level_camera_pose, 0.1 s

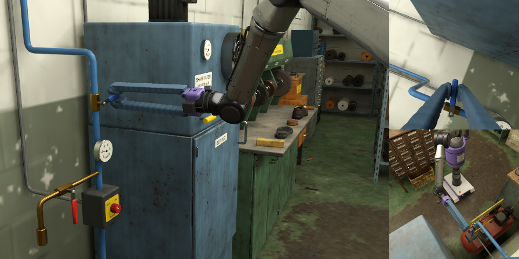R -254 208 1326, -92 0 40, 10 97 23, 17. Camera 1465, 0 24 97, 100 -1 0
R436552581408500540510597523017

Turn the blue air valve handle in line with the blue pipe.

R436549581409500540517591538000
